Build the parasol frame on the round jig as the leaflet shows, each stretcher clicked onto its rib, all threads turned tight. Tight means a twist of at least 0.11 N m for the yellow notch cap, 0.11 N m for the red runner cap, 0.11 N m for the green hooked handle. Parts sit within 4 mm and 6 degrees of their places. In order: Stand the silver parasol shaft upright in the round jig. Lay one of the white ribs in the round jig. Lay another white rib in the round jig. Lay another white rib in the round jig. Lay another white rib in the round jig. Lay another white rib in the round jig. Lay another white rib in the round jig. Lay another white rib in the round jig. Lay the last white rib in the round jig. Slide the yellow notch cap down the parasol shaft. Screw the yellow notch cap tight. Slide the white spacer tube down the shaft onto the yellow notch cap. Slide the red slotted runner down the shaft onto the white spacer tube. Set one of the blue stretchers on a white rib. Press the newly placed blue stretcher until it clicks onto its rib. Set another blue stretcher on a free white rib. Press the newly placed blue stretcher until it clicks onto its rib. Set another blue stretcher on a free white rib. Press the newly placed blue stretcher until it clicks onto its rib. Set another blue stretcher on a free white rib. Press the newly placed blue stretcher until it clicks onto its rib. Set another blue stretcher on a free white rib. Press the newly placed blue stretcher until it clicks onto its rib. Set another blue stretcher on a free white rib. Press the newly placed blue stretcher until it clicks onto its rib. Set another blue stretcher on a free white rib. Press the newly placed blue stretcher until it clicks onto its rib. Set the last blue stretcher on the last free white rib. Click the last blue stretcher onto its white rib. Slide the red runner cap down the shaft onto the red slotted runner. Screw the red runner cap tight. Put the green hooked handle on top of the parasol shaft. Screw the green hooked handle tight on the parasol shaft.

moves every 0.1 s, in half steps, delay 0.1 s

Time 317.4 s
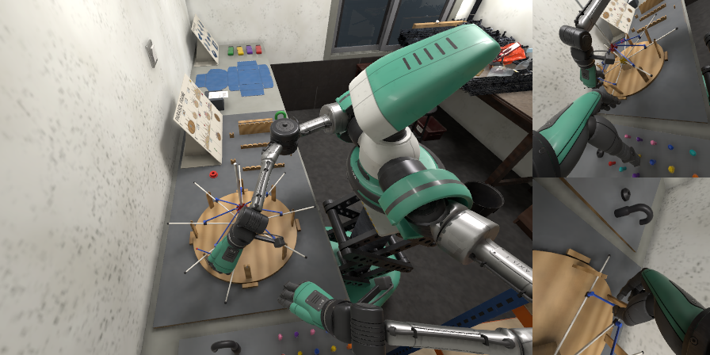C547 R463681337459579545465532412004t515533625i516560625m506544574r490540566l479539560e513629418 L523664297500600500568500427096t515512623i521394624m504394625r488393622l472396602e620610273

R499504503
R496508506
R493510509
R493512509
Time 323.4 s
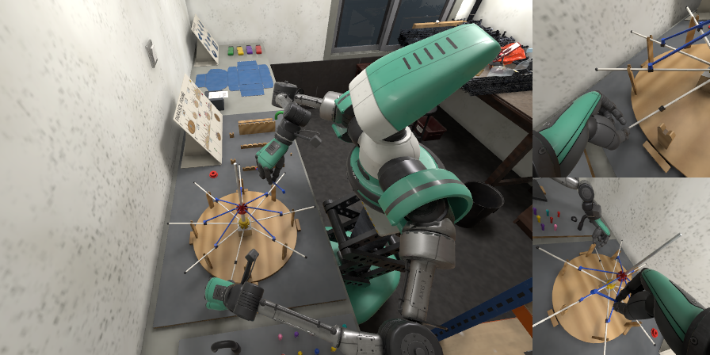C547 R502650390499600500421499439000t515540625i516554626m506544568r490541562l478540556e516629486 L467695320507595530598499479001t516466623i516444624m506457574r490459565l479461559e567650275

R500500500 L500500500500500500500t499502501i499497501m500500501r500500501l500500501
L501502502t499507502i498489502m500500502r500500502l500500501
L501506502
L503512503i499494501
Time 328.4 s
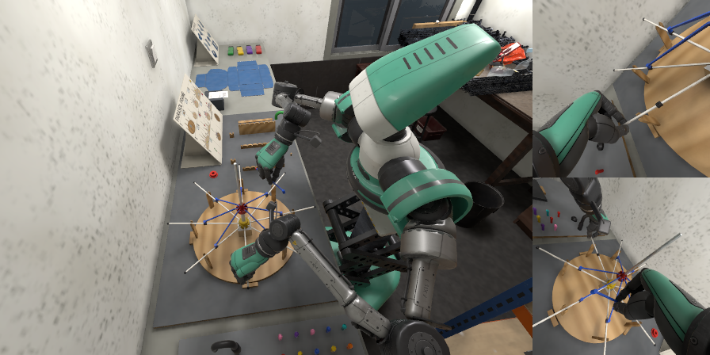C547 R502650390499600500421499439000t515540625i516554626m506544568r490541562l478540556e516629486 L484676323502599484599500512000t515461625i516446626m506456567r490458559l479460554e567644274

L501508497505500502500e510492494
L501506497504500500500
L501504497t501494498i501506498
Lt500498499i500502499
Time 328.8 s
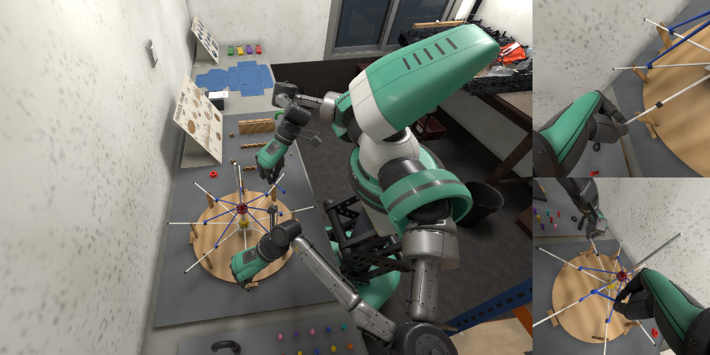C547 R502651390499600500421500439000t515540625i516554626m506544568r490541562l478540556e516630486 L484678322501599487599500512000t515461625i516446626m506456567r490458559l479460554e569643272

L500500500t500501500i500499500
Lt500501500i500499500
Lt500502500i500498500
Lt500503500i500498500
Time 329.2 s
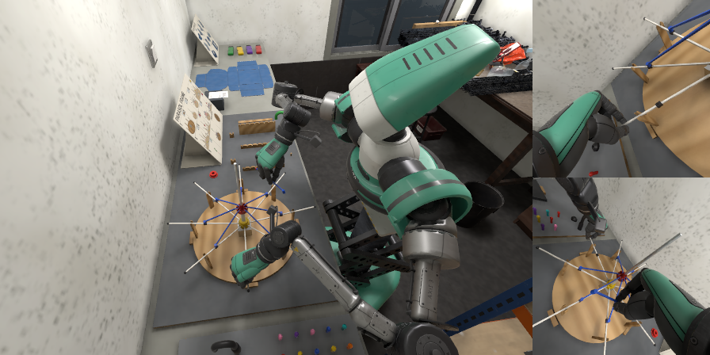C547 R502650390499600500421499439000t515540625i516554626m506544568r490541562l478540556e516629486 L484679322501599488599500512000t515462625i516445626m506456567r490458559l479460554e569643272

Lt500505500i499494500m500500501r500500501l500500501
Lt500506500i499493500m500500502r500500502l500501502
Lm500500502l500501504
Lm500500502r500500502l500501504
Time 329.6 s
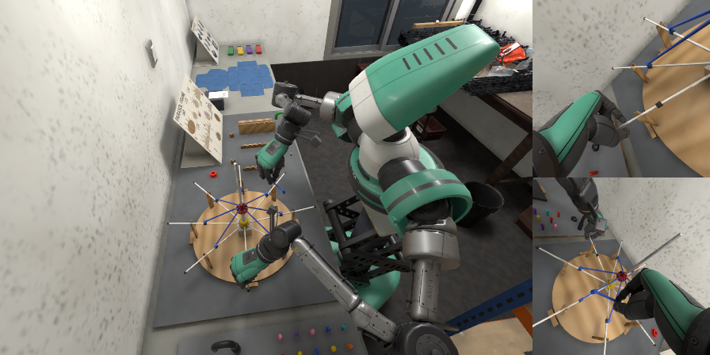C547 R502650390499600500421499439000t515540625i516554626m506544568r490541562l478540556e516629486 L484679322501599488599500512003t515467625i516440626m507456568r490458560l479460555e569643272

Lm500500502r499500502l500500503
Lm500500502
Lm500500502r500500502
Lm500500502r500500502l501500501
Lm500500502
Lm500500502r500501501
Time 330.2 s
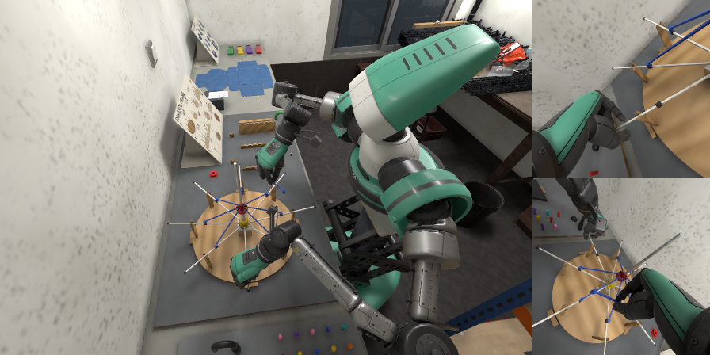C547 R502650390499600500421499439000t515540625i516554626m506544568r490541562l478540556e516629486 L484679322501599488599500512007t515469625i515437626m507456572r490458564l479461559e569643272

Lm500500502r500501501
hold
Lr500501501
hold
L501498502
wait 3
L501490502
L503480501t500499500i500502500
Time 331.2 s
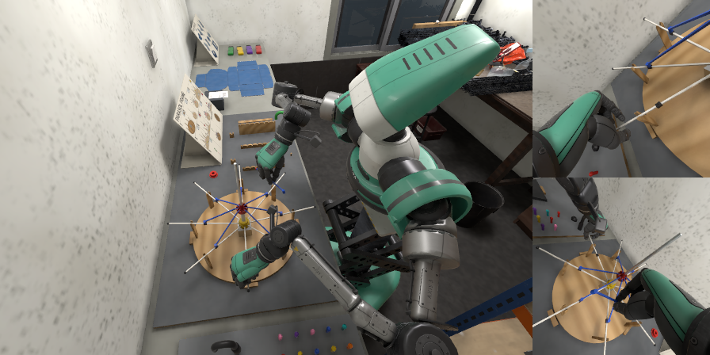C547 R502650390499600500421499439000t515540625i516554626m506544568r490541562l478540556e516629486 L484679322501599488599500512007t515469625i515437626m507456574r490460566l479461560e569643273

L506468493500508500500
L513458482497516499500
L525454465493530498500
L539458451489540498500
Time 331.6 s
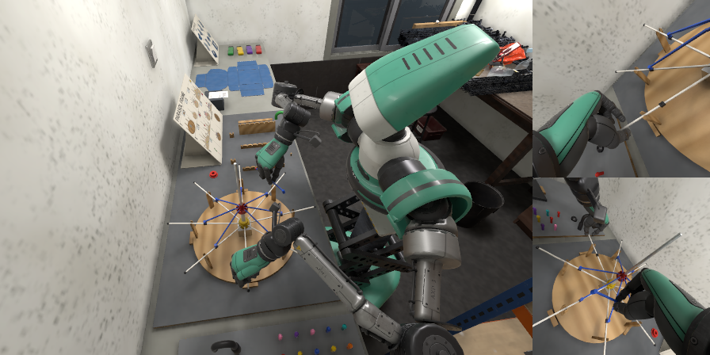C547 R502650390499600500421499439000t515540625i516554626m506544568r490541562l478540556e516629486 L485672321501599487600500507006t515468625i515439626m507456574r490460566l479461560e571641271

L550472440489546498500
L557486437489548498500
L562504438491548499500
L562518440494550502500
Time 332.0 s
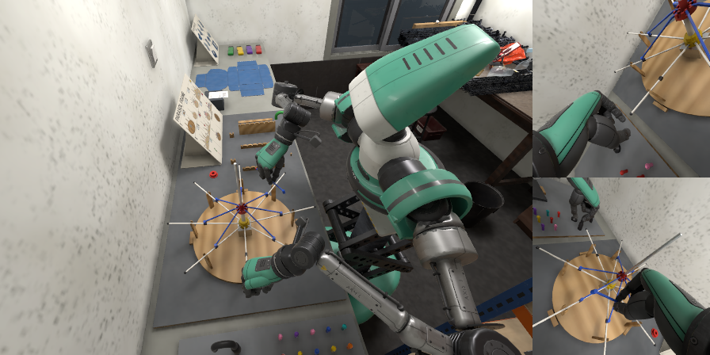C547 R502650390499600500421499439000t515540625i516554626m506544568r490541562l478540556e516629486 L494666309496598479597498475005t515468625i515439626m507456574r490460566l479461560e590631266

L555536442499550503500
L546548448499546503500
L532552460499538503500
L518544474499528503500
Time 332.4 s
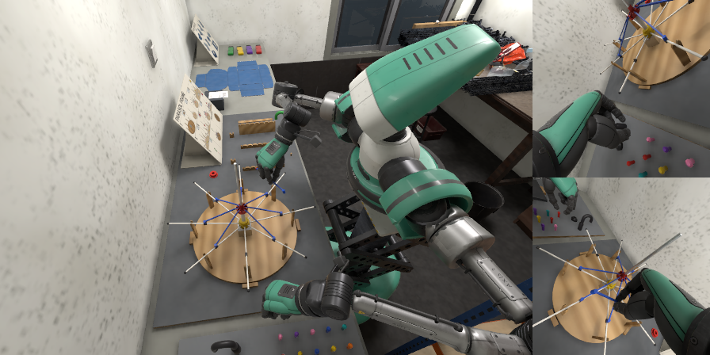C547 R502650390499600500421499439000t515540625i516554626m506544568r490541562l478540556e516629486 L506673297487597480582499443005t515468625i515439626m507456574r490460566l479461560e611618269

L508528488501516502500
L503510497500506500500
L502500499
hold
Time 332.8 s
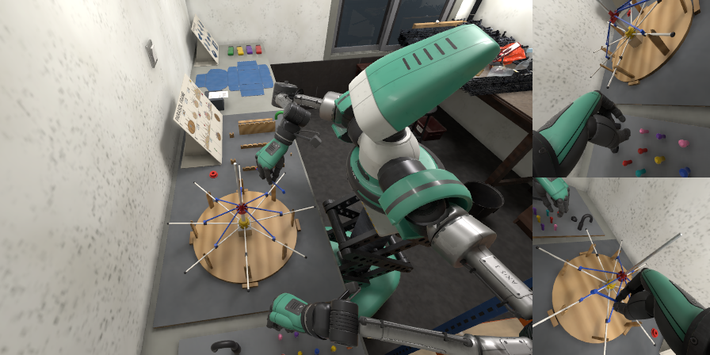C547 R502650390499600500421499439000t515540625i516554626m506544568r490541562l478540556e516629486 L508679293482597482574501433005t515468625i515439626m507456574r490460566l479461560e614617269

R499500496
R494500479504508505500
R489502455508516510500
R482506430513522517500
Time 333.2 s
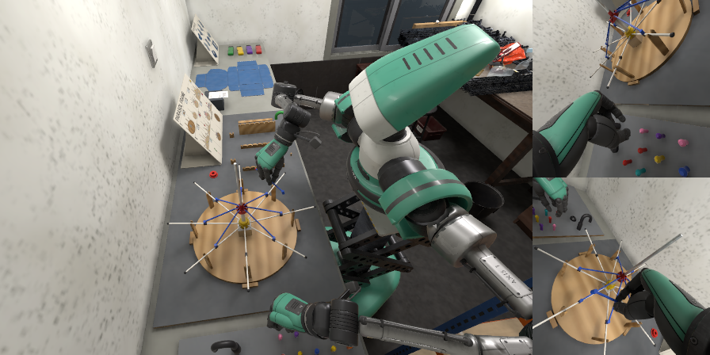C547 R501651388498600501420499441000t515540625i516554626m506544568r490541562l478540556e514629484 L508679293483597481574500433005t515468625i515439626m507456574r490460566l479461560e613617269

R480512414516528520500
R479518405517532521500e471462359
R477524406519532521500e489440361
R471530413519534516500e508430364
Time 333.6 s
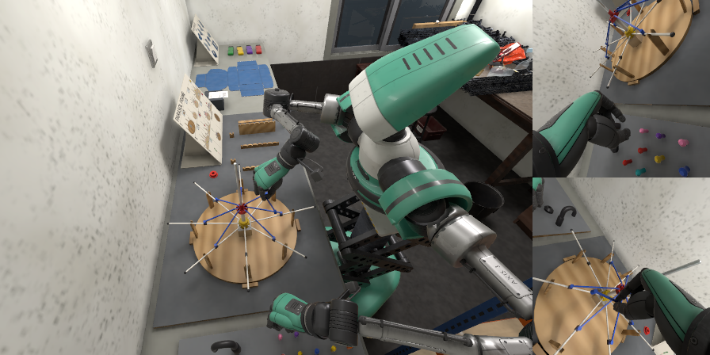C547 R496653372487598513410494457000t515540625i516554626m506544568r490541562l478540556e506623458 L508679293483597481574500433005t515468625i515439626m507456574r490460566l479461560e613617269

R463536420520534514500e519456366
R453544432519532510500e524494377
R446552450517530506500e523526399
R448546471515524505500e520534428
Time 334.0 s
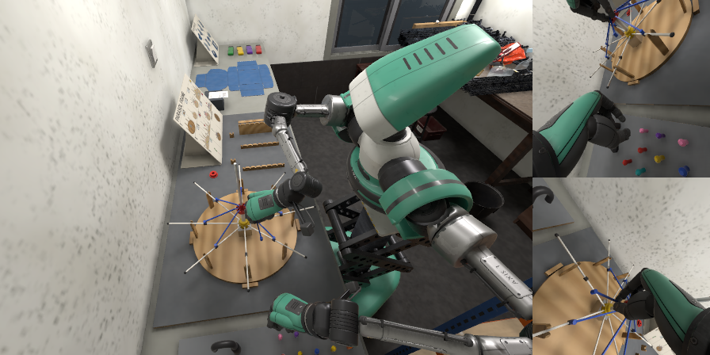C547 R489661355484593532403491479000t515540625i516554626m506544568r490541562l478540556e509615430 L508679293483597481574500433005t515468625i515439626m507456574r490460566l479461560e613617269

R459538488510518505500e514526454
R476522499
hold
R499500503500500500500
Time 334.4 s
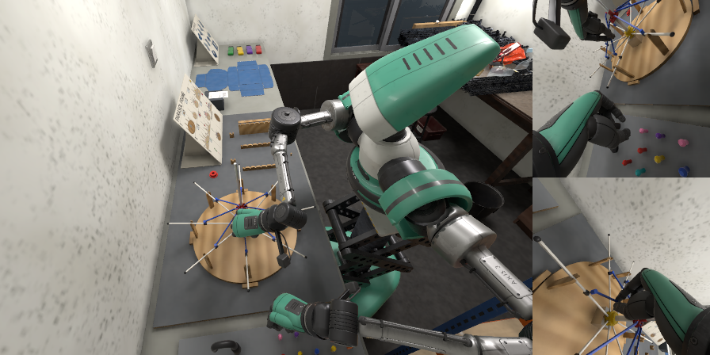C547 R480668352487590541401489492000t515540625i516554626m506544568r490541562l478540556e512620419 L508679293483597481574500433005t515468625i515439626m507456574r490460566l479461560e613617269

hold
R500500500
hold
R500502500497500499500
R501504502495500498500
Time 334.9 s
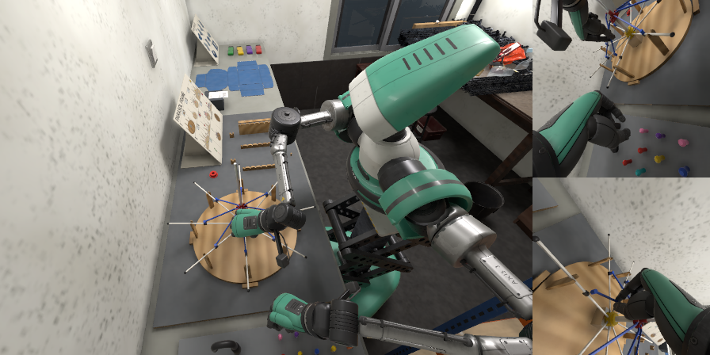C547 R480668352487590541401490492000t515540625i516554626m506544568r490541562l478540556e512620419 L508679293483597481574500433005t515468625i515439626m507456574r490460566l479461560e613617269

R500508504493502498500
R500510504491502499500
R500512504491500499500
R500512504493500498500
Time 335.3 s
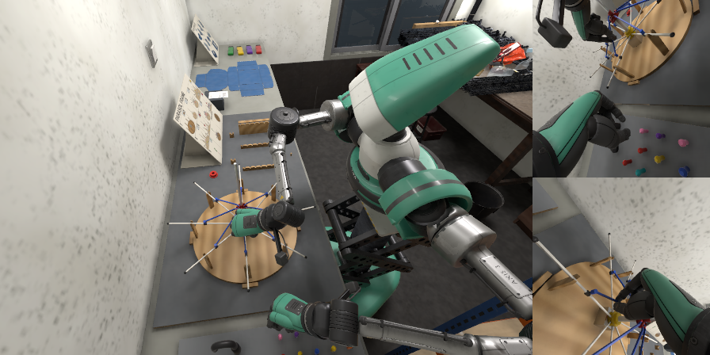C547 R480670352488592537401490493000t515540625i516554626m506544568r490541562l478540556e511621422 L508679293483597481574500433005t515468625i515439626m507456574r490460566l479461560e613617269

R499508503495500498500
R500506500
R500504500498500501500
Rt501504498i501495498r500500499
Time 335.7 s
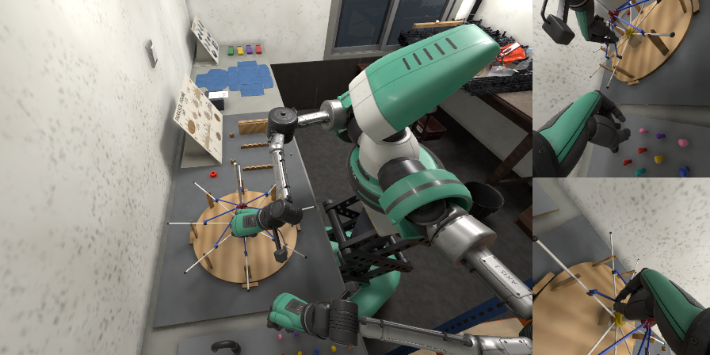C547 R480672353489594533401491493000t515540625i516554626m506544568r490541562l478540556e510623424 L508679293483597481574500433005t515468625i515439626m507456574r490460566l479461560e613617269

Rt500501500i500498500
Rt500499500i500501500r500500501
Rt500499500i500502500r500500501
Rt500498500i500502500
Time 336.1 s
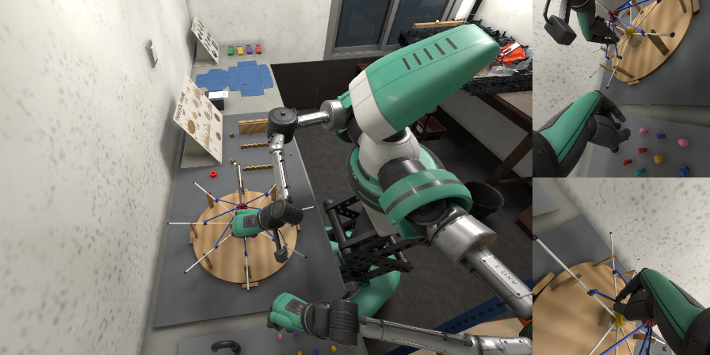C547 R480673352489594533401490493000t515538625i516555626m506544568r490541561l478540555e510623424 L508679293483597481574500433005t515468625i515439626m507456574r490460566l479461560e613617269

Rt500498500i499503500
Rt500495500i499505500m500500501l500500501
Rt500495499i499505499m500500502r500500502l500500502
Rm500499503
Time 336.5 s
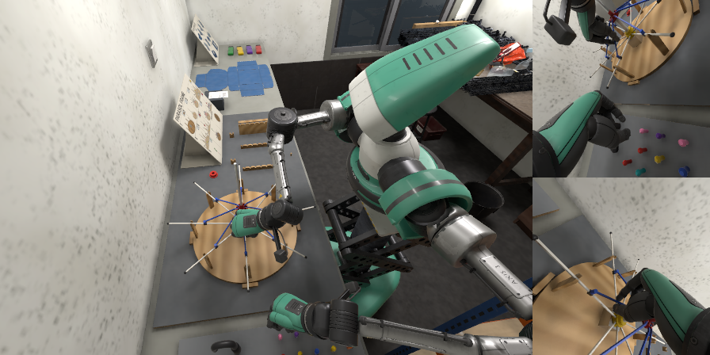C547 R480673352489594533401491493000t515536625i516558626m506544569r490541562l478540556e510623424 L508679293483597481574500433005t515468625i515439626m507456574r490460566l479461560e613617269

Rt500499500i500502500m500499503r500500502l500500502
Rm500500502r500500502
Rm500500502
R500498500m500501502r500500502
R499492498i500499500l501499501
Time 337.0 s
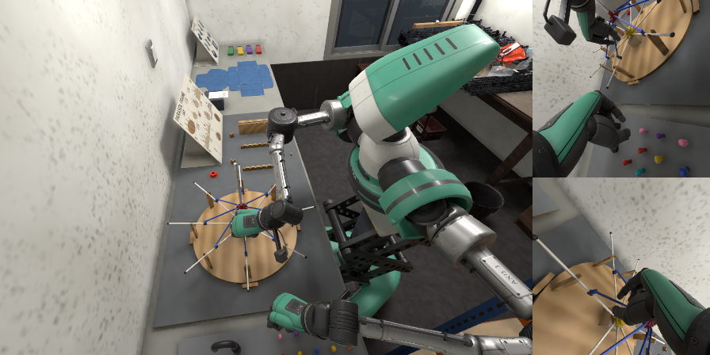C547 R480673352489594533401491493005t515533625i516562626m506543573r490541565l478540558e510623424 L508679293483597481574500433005t515468625i515439626m507456574r490460566l479461560e613617269

R503484497t500499500i499501500
R511468500497494499500
R521454509493488498500i500501500
R532446526490480497500t500499499
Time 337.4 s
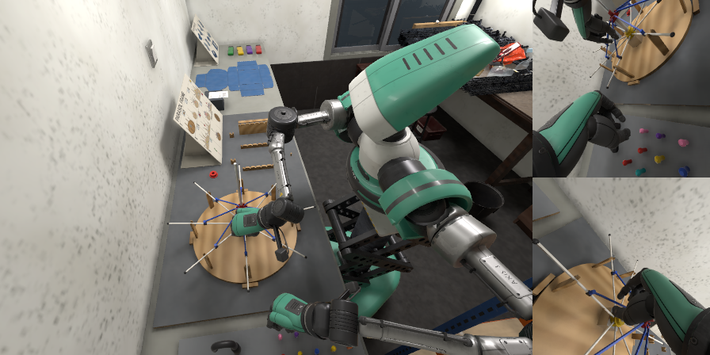C547 R480669352489594532401491492006t515532625i515562626m506544574r490541566l479539559e510621424 L508679293483597481574500433005t515468625i515439626m507456574r490460566l479461560e613617269

R541442544487472494500e483474584
R544444560486468492500e484480605
R547452572486466492500e490490619
R545464579485466489500e499504625
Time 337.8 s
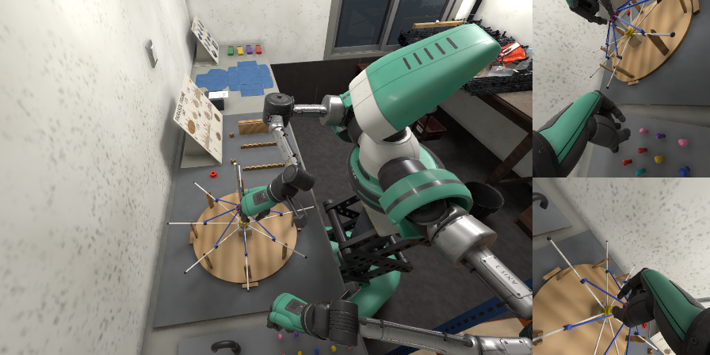C547 R488658360486597521404492474007t515531624i516562626m506544574r490541566l479539559e507617441 L508679293483597481574500433005t515468625i515439626m507456574r490460566l479461560e613617269

R540468583486468486500e509512629
R538476588487468482500e522522631
R534484588487468482500e536528632
R526492580489472483500
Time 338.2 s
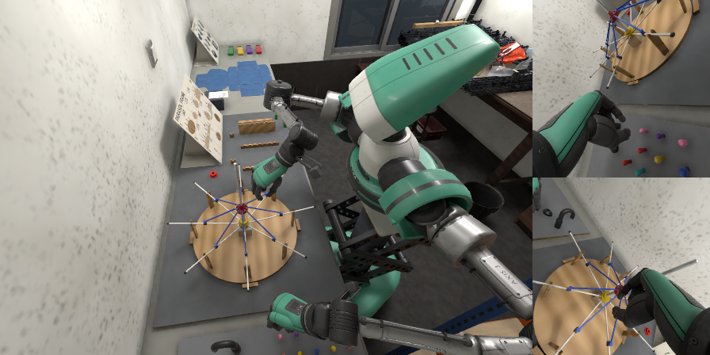C547 R497651377491599508412496452007t515531624i516562626m506544574r490541566l479539559e509619468 L508679293483597481574500433005t515468625i515439626m507456574r490460566l479461560e613617269

R518498564492478486500
R510502537
R502502512499496496500
hold
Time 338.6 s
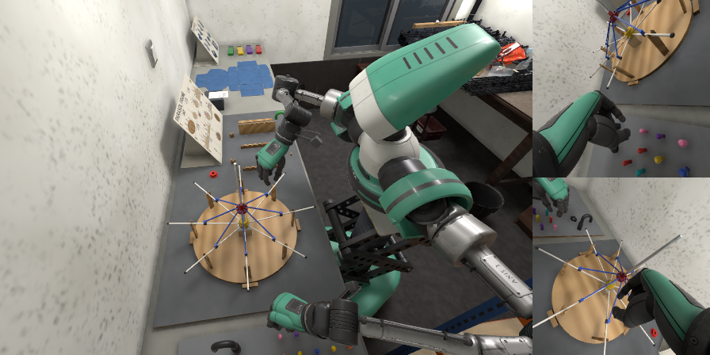C547 R502650390499600501421499439007t515531624i516562626m506544574r490541566l479539559e517624487 L508679293483597481574500433005t515468625i515439626m507456574r490460566l479461560e613617269

hold
L489486515504510499500t500501500i500499500
L478470532509520495500
L464462552512528493500
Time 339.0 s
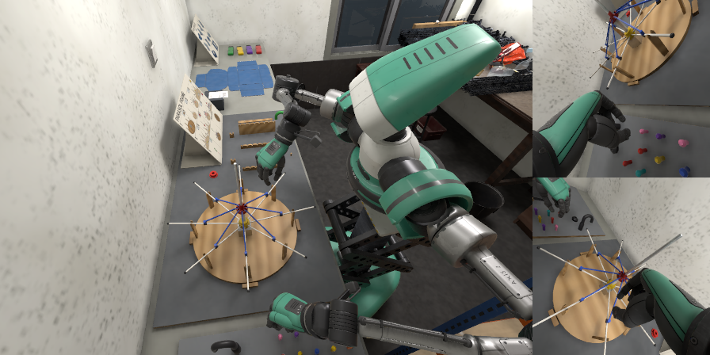C547 R502650390499600500421500439007t515531624i516562626m506544574r490541566l479539559e517624488 L507678294483597483572501431006t515468625i515439626m507456574r490460566l479461560e612618269

L455464567516534492500
L448472578515536490500
L448480582515538488500
L447488585514538486500e378556512
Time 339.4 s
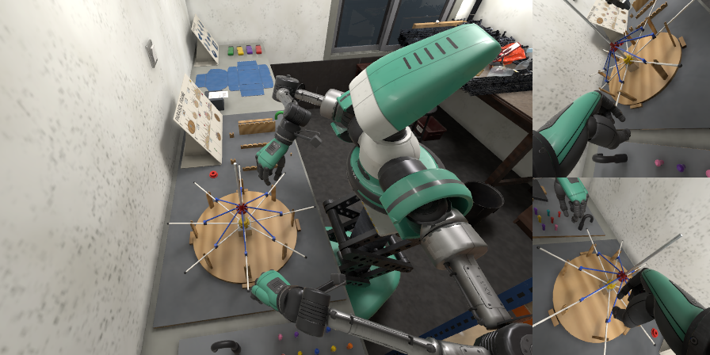C547 R502650390499600501421500439007t515531624i516562626m506544574r490541566l479539559e517624488 L499671308487599497554504416007t515469625i515438626m507456574r490460566l479461560e596628266

L446498587511538485500e373548527
L445508585509538484500e374542540
L449518580509536484500e382536550
L457522566506530487500
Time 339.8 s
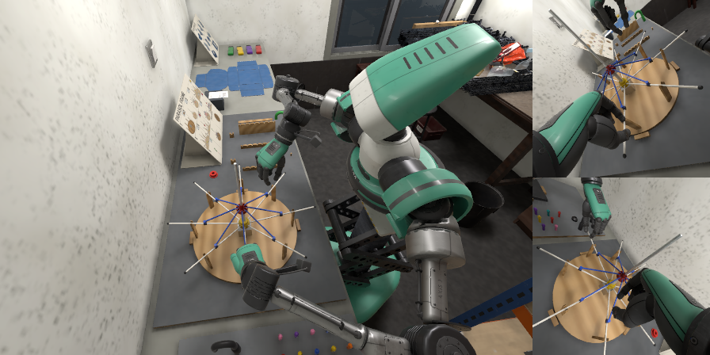C547 R502650390499600501421500439007t515531624i516562626m506544574r490541566l479539559e517624488 L488670327499600508529508405007t515469625i515438626m507456574r490460566l479461560e569639272

L467522547503522490500
L484516525502512495500
hold
hold
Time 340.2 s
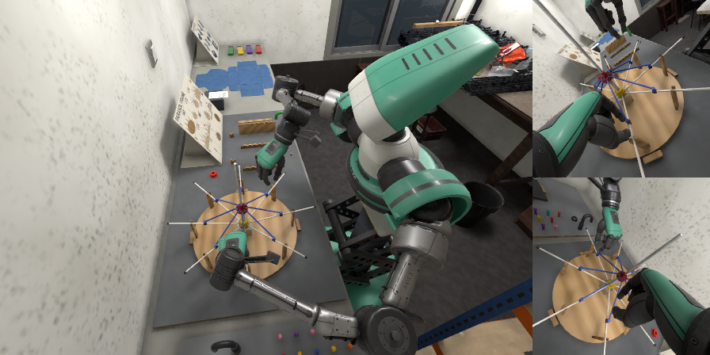C547 R502650390499600501421500439007t515531624i516562626m506544574r490541566l479539559e517624488 L481675337508599510512509401007t515469625i515438626m507456574r490460566l479461560e554643280

hold
Lt500498500i500501500
L500500500
L502502499
